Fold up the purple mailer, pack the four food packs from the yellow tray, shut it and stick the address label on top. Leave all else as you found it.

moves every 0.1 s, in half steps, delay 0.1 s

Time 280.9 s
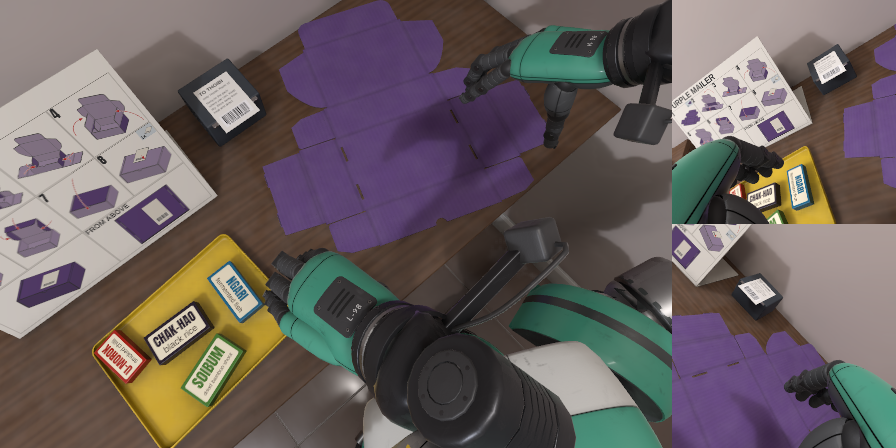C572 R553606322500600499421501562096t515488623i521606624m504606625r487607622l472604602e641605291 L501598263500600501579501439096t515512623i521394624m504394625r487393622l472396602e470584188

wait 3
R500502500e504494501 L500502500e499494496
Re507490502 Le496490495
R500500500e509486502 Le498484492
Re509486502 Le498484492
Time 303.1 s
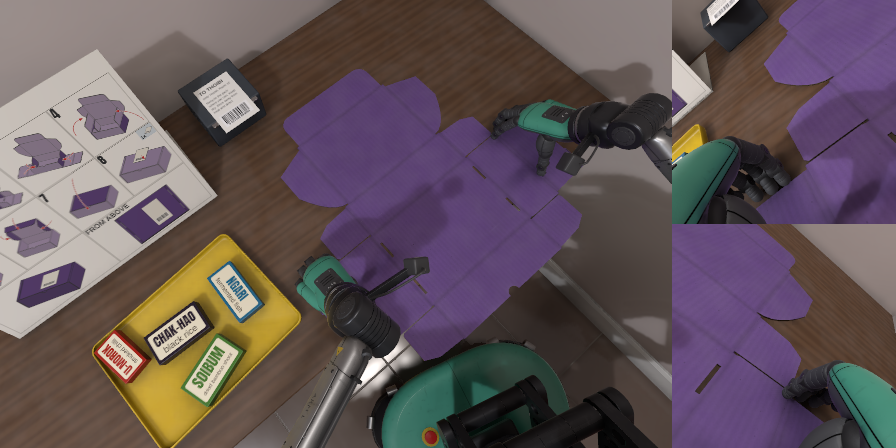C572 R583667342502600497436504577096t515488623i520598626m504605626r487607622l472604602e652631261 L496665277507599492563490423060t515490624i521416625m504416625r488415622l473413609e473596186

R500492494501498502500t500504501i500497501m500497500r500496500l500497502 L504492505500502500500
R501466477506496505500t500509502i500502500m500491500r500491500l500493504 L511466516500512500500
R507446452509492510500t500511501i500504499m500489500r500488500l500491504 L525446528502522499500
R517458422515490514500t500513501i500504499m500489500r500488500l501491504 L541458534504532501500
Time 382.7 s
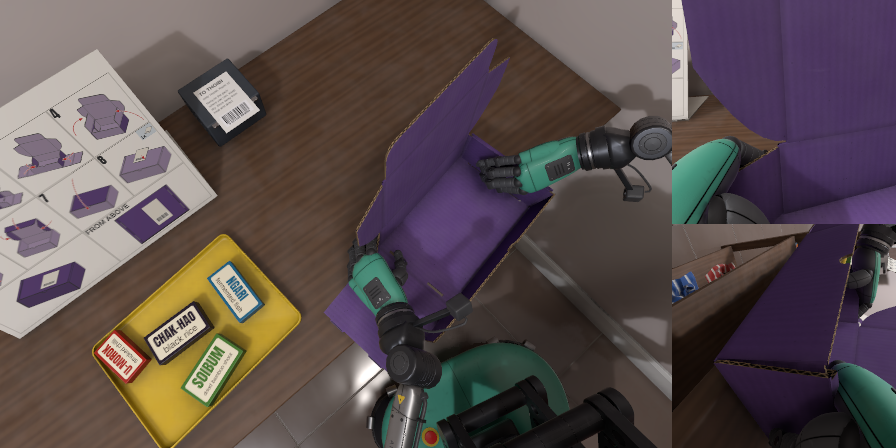C572 R573665331459573555424506435008t517549623i521570625m504574625r487572622l473587610e670621266 L518666294524575562573528438032t520473623i521426626m504426625r489425622l474430609e505633166

hold
Lr499507500
Rt498505498
Rt498504498i500499500 L502526499498498501500
Rm500501500 L503524497504498507500
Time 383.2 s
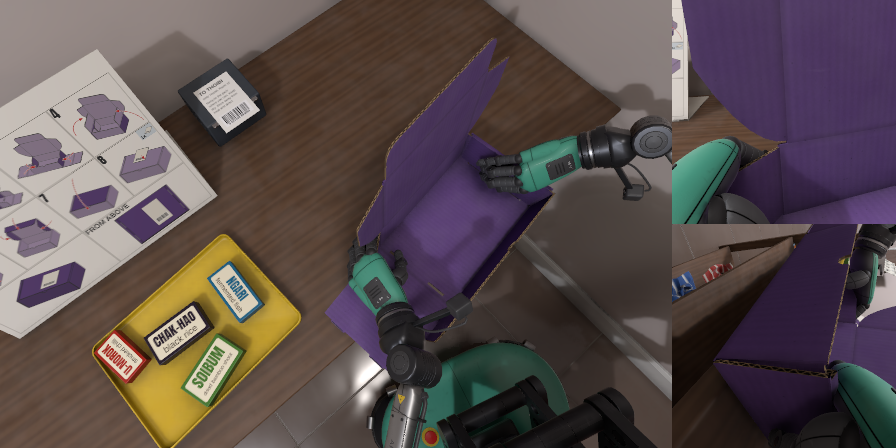C572 R572664331459573555424505435009t517549623i521571625m504574625r488572622l473588610e670621266 L518666294523575562573529438032t521474623i521426626m504426625r489425622l473430609e506633166

L505524496508498514500
L506522498510498520500
L506520498511498524500
R501502502r500501500 L506518498513498523500
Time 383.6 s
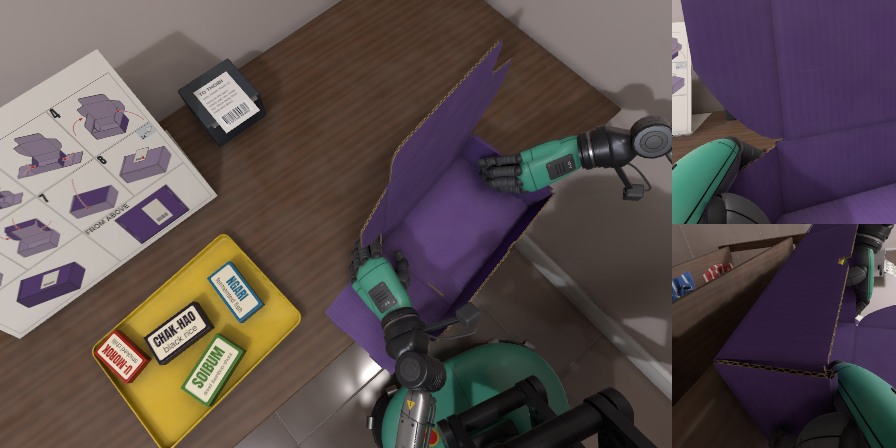C572 R573664331458573555424505435010t517548623i521571625m504575625r488572622l473588610e670621266 L519666294514572568569542441030t524470622i521423626m504427625r488431622l473430609e512636163

L504516499513496521500e547516490
Rt499505499r500499500 L502514501512496519500
L502514501509496516500
hold
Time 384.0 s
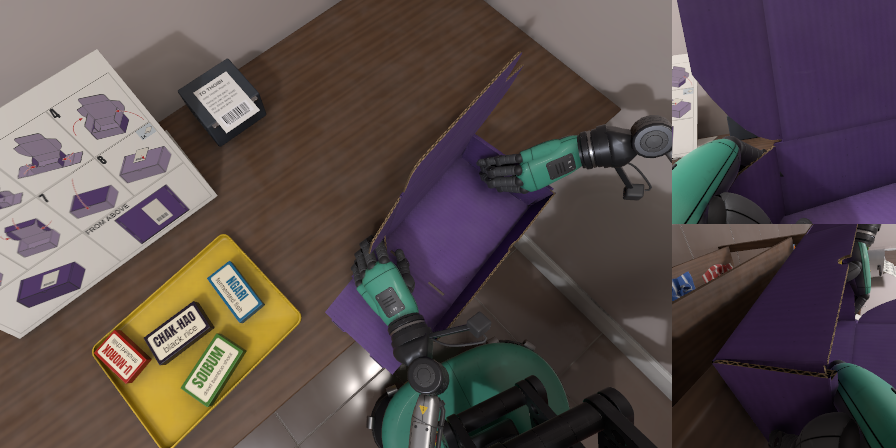C572 R573664331458573555424505435010t517548624i521571625m504575625r488573622l473588610e670621266 L519666294506568573564554445029t525468621i520422626m504427625r488432622l473430609e518638162

hold
hold
R501504504501498502500t500512495i499495499m500498499r500498500
R504506505501496502500t502521490i499490498m500495499r500497499
R504508505499496502500t502525487i499487497m500494499r500496499l500501500
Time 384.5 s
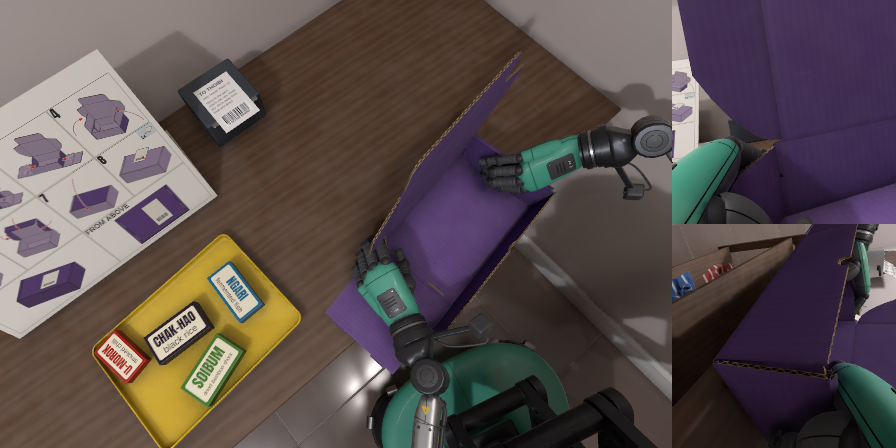C572 R573664331458572555424505435008t517549623i521570625m504574625r488572622l473588610e670621266 L519666294505568574564554445029t525468621i520422626m504427625r488432622l473430609e519638162

R504510505t502524487m500496499
R503514503t502524487
R503518503
R503524503
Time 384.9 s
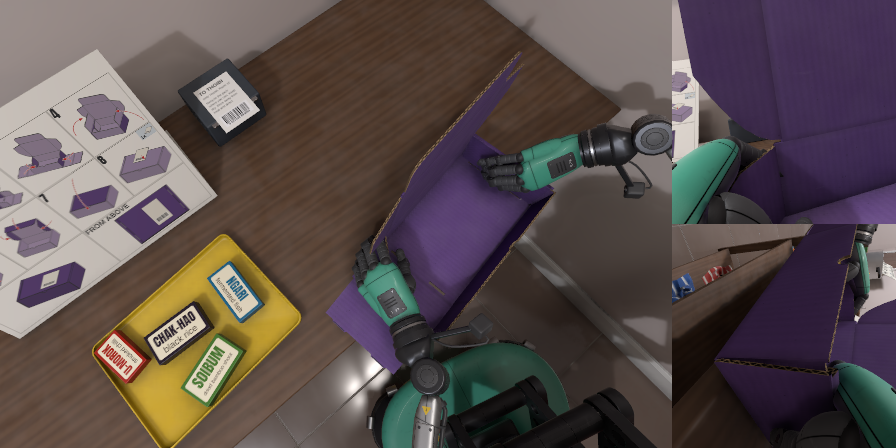C572 R573665332458573554424505435005t516550623i520569625m504571624r487572621l473589609e669621266 L519666294505567574564555446029t526468621i520422626m504427625r488432622l473430609e519638162

R503530503t503524487
R503532503t503523488i500488497m500497499
R504534505
R504534505
